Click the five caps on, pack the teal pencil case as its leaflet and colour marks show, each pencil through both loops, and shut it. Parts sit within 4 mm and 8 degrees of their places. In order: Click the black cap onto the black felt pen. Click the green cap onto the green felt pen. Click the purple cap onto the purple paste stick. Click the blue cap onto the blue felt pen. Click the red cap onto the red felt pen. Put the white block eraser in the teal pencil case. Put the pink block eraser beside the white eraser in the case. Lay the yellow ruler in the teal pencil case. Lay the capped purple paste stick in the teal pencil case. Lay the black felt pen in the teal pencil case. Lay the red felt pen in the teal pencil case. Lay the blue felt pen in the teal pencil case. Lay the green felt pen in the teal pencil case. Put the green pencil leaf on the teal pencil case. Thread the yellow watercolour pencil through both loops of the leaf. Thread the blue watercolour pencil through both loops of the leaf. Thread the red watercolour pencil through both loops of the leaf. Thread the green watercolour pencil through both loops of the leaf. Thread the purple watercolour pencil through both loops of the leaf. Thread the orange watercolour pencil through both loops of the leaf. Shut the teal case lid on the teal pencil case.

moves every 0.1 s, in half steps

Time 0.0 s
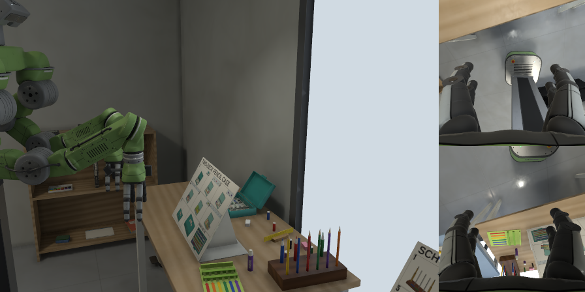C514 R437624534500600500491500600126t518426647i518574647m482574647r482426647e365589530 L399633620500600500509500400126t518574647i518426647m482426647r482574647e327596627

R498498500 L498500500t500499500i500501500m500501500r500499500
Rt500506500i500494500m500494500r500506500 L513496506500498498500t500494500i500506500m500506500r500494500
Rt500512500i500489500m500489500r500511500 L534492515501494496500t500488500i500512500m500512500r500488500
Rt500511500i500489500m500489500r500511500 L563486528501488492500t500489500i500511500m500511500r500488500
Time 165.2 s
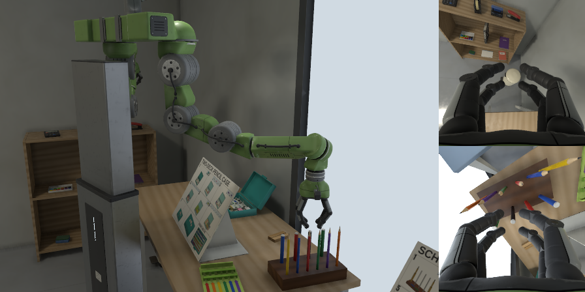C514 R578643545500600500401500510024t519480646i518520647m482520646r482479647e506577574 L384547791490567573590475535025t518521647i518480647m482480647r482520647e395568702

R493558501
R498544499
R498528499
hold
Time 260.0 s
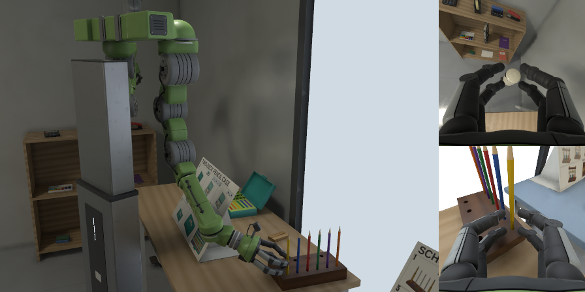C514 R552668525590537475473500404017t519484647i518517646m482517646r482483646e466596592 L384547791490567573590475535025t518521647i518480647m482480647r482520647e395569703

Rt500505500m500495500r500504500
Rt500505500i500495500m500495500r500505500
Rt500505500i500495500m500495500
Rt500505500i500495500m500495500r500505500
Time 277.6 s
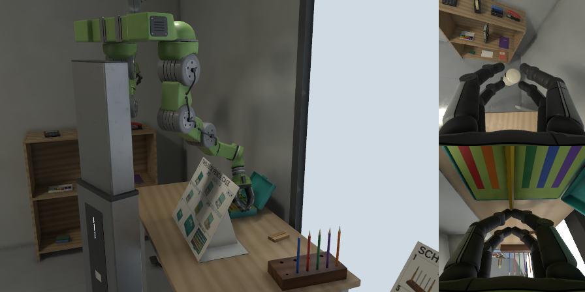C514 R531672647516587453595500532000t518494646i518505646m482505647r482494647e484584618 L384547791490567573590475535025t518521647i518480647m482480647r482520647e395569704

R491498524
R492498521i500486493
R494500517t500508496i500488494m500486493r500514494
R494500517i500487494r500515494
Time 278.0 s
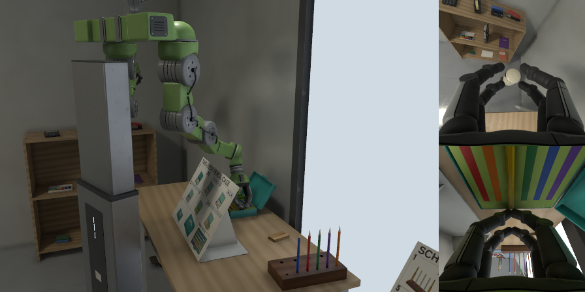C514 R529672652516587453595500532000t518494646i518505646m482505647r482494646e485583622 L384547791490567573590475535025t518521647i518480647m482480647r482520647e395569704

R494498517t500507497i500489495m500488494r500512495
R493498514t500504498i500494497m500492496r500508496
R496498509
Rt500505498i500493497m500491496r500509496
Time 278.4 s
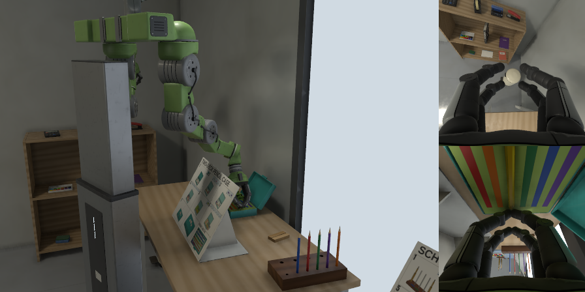C514 R528672655516587453595500532000t518494646i518505646m482506647r482494647e486582624 L384547791490567573590475535025t518521647i518480647m482480647r482520647e395569704

R502488496t500505498i500493497m500490496
R501478494r500510496
Rt500506497i500491496m500489495r500511495
R500492496t500507496i500489495m500488494r500512494
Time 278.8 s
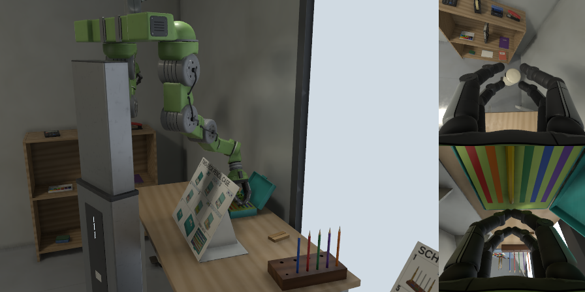C514 R528670655516587453595500532000t518494646i518505646m482505647r482494647e485581623 L384547791490567573590475535025t518521647i518480647m482480647r482520647e395569704

Rt500508496i500488494m500486493r500514493
Rt500509496i500487494m500485493r500515493
Rt500510496i500485493m500483492r500516493
Rr500516492
Rt500508497i500489495m500487494r500512494
Rt500502498i500496498m500495497r500506497
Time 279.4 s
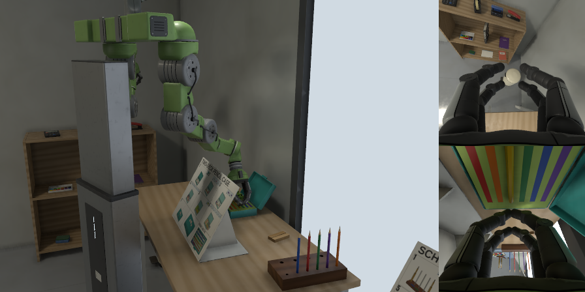C514 R528669655516587453595500532000t518494647i518505646m482505647r482494647e485581623 L384547791490567573590475535025t518521647i518480647m482480647r482520647e395569704

R500496496i500497498r500505497
R507482490503504499500t500499499i500501499m500500498r500501498
R516468481504510500500t500493500i500508500m500507499r500493499
R534478456511518501500t500489500i500512501m500513500r500488500
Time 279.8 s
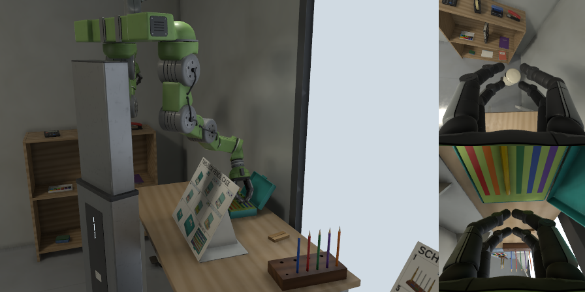C514 R530665653514588454596499528004t518489646i518509646m482509646r482491645e485580621 L384547791490567573590475535025t518521647i518480647m482480647r482520647e395569704

R551496433517526501500t500490501i500511501
R557502425522530499500r500493501
R557498432525530499500t500499500m500503500
R550494437525528499500
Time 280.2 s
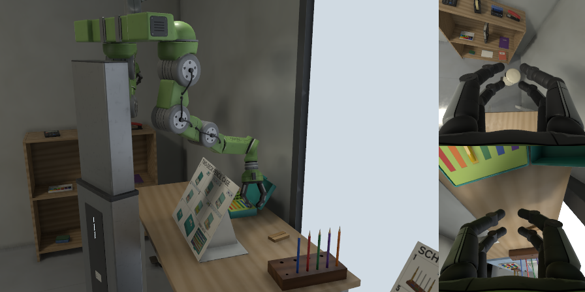C514 R541666639505594467600497507020t518482646i518518647m482519646r482482646e486581610 L384547791490567573590475535025t518521647i518480647m482480647r482520647e395569704

R547488443527526499500m500499500
R544484448528526498500i500499500r500501500
R544480448527526495500
R542478449527526495500
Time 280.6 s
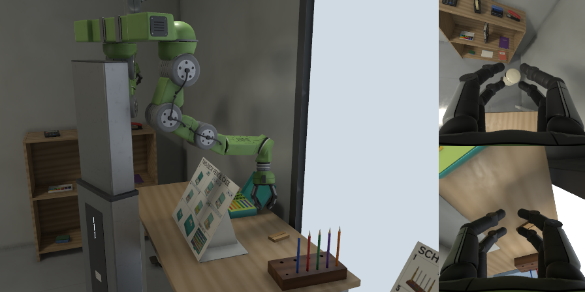C514 R551662629502599486599496488019t518482646i518518647m482518646r482483646e485581601 L384547791490567573590475535025t518521647i518480647m482480647r482520647e395569704

R541476451528526493500e489506468
R540474453528526491500
R540470453528524491500
R541468451527524490500
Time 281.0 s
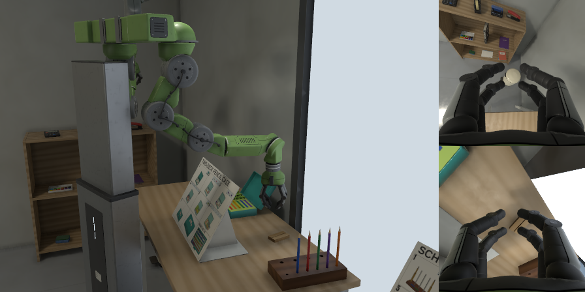C514 R559657621506600505595496469019t518482646i518517647m482518646r482483646e483581595 L384547791490567573590475535025t518521647i518480647m482480647r482520647e395569704

R539468450526526488500
R536468446526526488500
R535466446525526485500
R534464441523526484500
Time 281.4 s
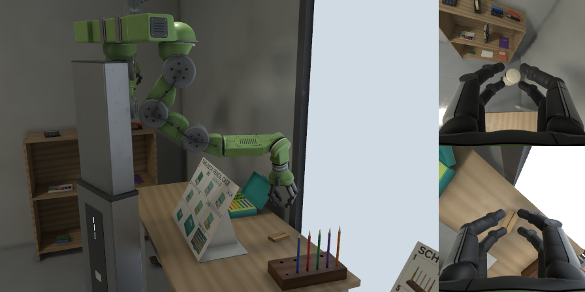C514 R567650610518596521587494451019t518482646i518517647m482518646r482483646e480581591 L384547791490567573590475535025t518521647i518480647m482480647r482520647e395569704

R531466439524526482500
R531466435522526482500
R525468432520526481500
R524468430518526480500
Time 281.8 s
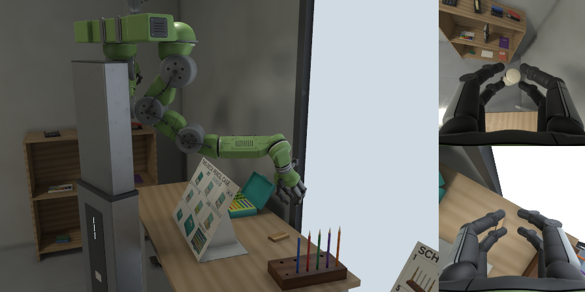C514 R574643598535589531576493435019t518482646i518517647m482518646r482483646e477581589 L384547791490567573590475535025t518521647i518480647m482480647r482520647e395569704

R520472425517528477500
R515472421516528476500
R510474418516528476500
R504474416515528478500
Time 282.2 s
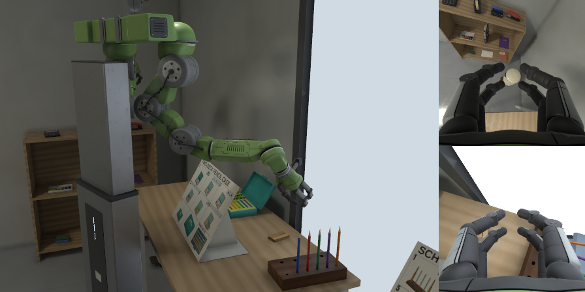C514 R578637582554578532560491421019t518482646i518517647m482518646r482483646e472582588 L384547791490567573590475535025t518521647i518480647m482480647r482520647e395569704

R498478415515528478500
R494480413513528477500
R489486411511530476500
R482488407511530476500
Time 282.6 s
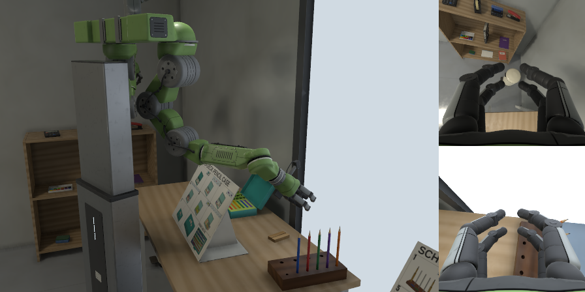C514 R577633564571565526542491410019t518482646i518517647m482518646r482483646e468584589 L384547791490567573590475535025t518521647i518480647m482480647r482520647e395569704

R475490407511530476500
R471494407511530476500
R466498409510530478500
R459502408510530478500
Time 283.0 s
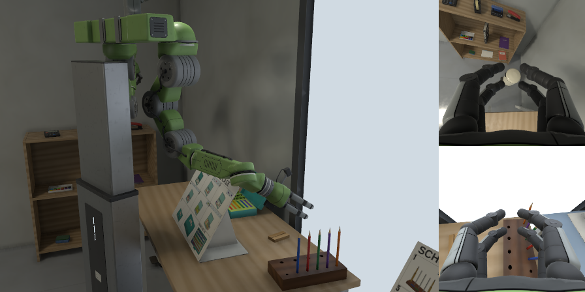C514 R571631545585551515521493402019t518482646i518517647m482518646r482483646e466586591 L384547791490567573590475535025t518521647i518480647m482480647r482520647e395569704

R454506410512532479500
R450514414511530481500
R452522424510528483500
R469534452505518489500
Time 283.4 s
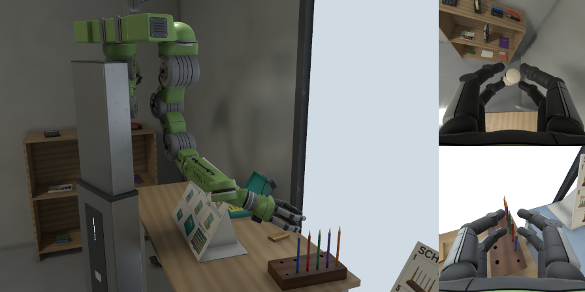C514 R561634528592538501501500400019t518482646i518517647m482518646r482483646e466589591 L384547791490567573590475535025t518521647i518480647m482480647r482520647e395569704

R488542479
R498530495500502500500
hold
R500502500
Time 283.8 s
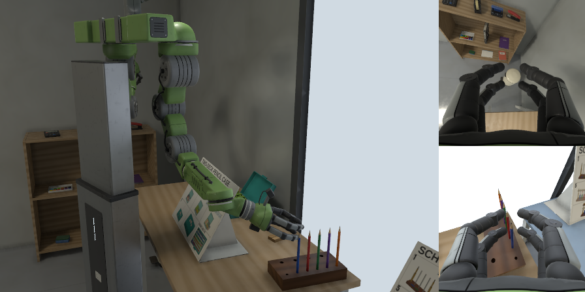C514 R561639527593538499499500400019t518482646i518517647m482518646r482483646e467591590 L384547791490567573590475535025t518521647i518480647m482480647r482520647e395569704

hold
hold
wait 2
R498526499
R497552501501500498500
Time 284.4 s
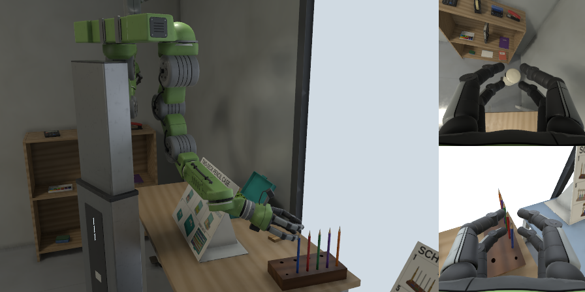C514 R561640527593538499499500400019t518482646i518517647m482518646r482483646e467591590 L384547791490567573590475535025t518521647i518480647m482480647r482520647e395569704

R497576501
R499586497
R499592497
R498586499
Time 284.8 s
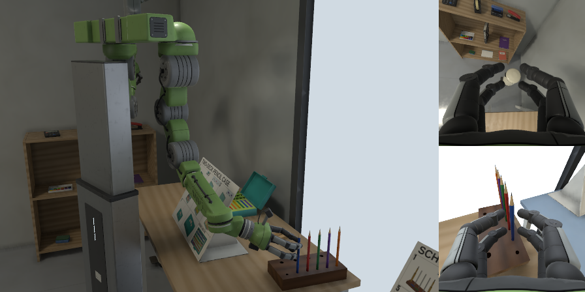C514 R561657527593537500499500400019t518482646i518517647m482518646r482483646e470596585 L384547791490567573590475535025t518521647i518480647m482480647r482520647e395569704

R498570499
R498552499
R498528499
hold
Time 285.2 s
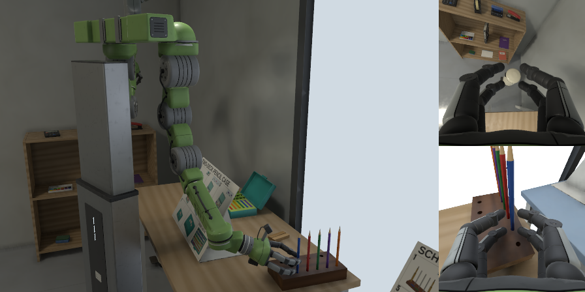C514 R560668527593537499499500400019t518482646i518517647m482518646r482483646e472599581 L384547791490567573590475535025t518521647i518480647m482480647r482520647e395569704

hold
hold
hold
hold
Rt500504500i500495500m500495500r500504500
